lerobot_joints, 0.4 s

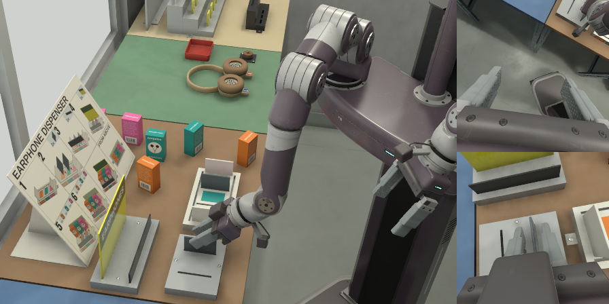R joints -24 59 32 78 81 -42 -15, 518 -150 894, 49 -51 -71, -72 -69 0, 28. L joints 19 -11 18 142 56 23 82, 328 205 1164, 38 -21 -90, -48 -88 0, 94. Torso joints 846. Base. Camera 1106 651 1958, -50 -60 -63, -79 61 5
{"right_j1.pos": -23.6, "right_j2.pos": 59.1, "right_j3.pos": 32.2, "right_j4.pos": 77.8, "right_j5.pos": 80.6, "right_j6.pos": -42.2, "right_j7.pos": -15.2, "right_grip.pos": 30, "left_j1.pos": 19.0, "left_j2.pos": -11.3, "left_j3.pos": 17.9, "left_j4.pos": 142.1, "left_j5.pos": 55.9, "left_j6.pos": 23.1, "left_j7.pos": 81.6, "left_grip.pos": 100, "t1.pos": 845.9, "forward.pos": 0.0, "left.pos": 0.0, "turn_left.pos": 0.0}

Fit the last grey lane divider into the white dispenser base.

{"right_j1.pos": -23.6, "right_j2.pos": 59.1, "right_j3.pos": 32.4, "right_j4.pos": 77.7, "right_j5.pos": 80.3, "right_j6.pos": -42.2, "right_j7.pos": -15.0, "right_grip.pos": 30, "left_j1.pos": 19.0, "left_j2.pos": -11.3, "left_j3.pos": 17.9, "left_j4.pos": 142.1, "left_j5.pos": 55.8, "left_j6.pos": 23.1, "left_j7.pos": 81.6, "left_grip.pos": 100, "t1.pos": 845.9, "forward.pos": 0.0, "left.pos": 0.0, "turn_left.pos": 0.0}
